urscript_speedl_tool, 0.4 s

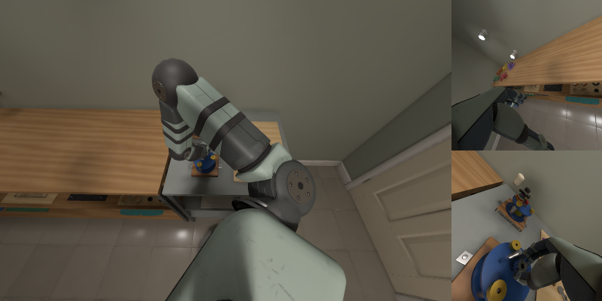R -106 629 406, 0 100 0, 28 0 96, 15, tips 12 25 104, 20 53 105, 5 52 106, -8 35 49. L -532 313 -29, 0 100 0, 81 0 -59, 81, tips 13 10 103, 18 -89 104, 3 -89 105, -11 -90 102. Base. Head -54 55. Camera 734, 0 82 57, 100 0 0

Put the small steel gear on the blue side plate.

speedl(in_tool([0.001, 0.001, 0.011, 0.00, 0.00, 0.00]), a=5) # right
rq_move(254) # right
set_thumb([0.000, 0.000, 0.000]) # right
set_index([0.000, 0.000, 0.000]) # right
set_middle([0.000, 0.000, 0.000]) # right
set_ring([0.000, 0.000, 0.000]) # right
speedl(in_tool([0.000, 0.000, 0.000, 0.00, 0.00, 0.00]), a=5) # left
rq_move(0) # left
set_thumb([0.000, 0.000, 0.000]) # left
set_index([0.000, 0.000, 0.000]) # left
set_middle([0.000, 0.000, 0.000]) # left
set_ring([0.000, 0.000, 0.000]) # left
set_base([0.000, 0.000, 0.000])
set_head([0.00, 0.00])
